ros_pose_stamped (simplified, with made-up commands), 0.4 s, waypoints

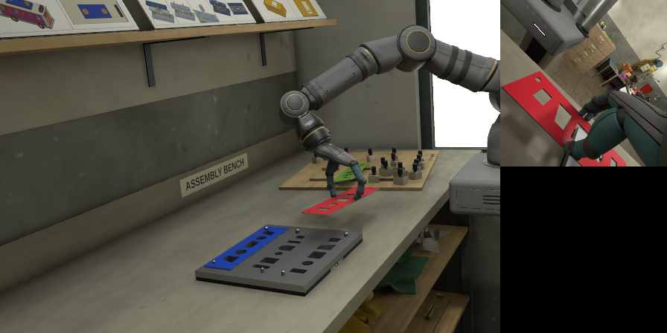R 359 326 89, -2 5 -100, -99 10 2, 45, tips 12 11 104, 18 68 105, 3 70 105. Base. Camera -128 1472 433, 52 -83 -21, -85 -51 -10
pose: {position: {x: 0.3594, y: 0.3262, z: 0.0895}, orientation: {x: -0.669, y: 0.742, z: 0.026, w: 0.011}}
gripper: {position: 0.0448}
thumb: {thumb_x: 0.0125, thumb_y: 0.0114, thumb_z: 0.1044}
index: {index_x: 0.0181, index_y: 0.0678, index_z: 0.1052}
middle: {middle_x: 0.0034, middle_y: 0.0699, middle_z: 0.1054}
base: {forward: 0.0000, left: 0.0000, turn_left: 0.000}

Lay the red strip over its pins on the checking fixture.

pose: {position: {x: 0.3468, y: 0.3423, z: 0.0897}, orientation: {x: -0.708, y: 0.706, z: 0.004, w: -0.010}}
gripper: {position: 0.0299}
thumb: {thumb_x: 0.0135, thumb_y: 0.0246, thumb_z: 0.1025}
index: {index_x: 0.0178, index_y: 0.0606, index_z: 0.1044}
middle: {middle_x: 0.0035, middle_y: 0.0647, middle_z: 0.1044}
base: {forward: 0.0000, left: -0.0001, turn_left: 0.000}
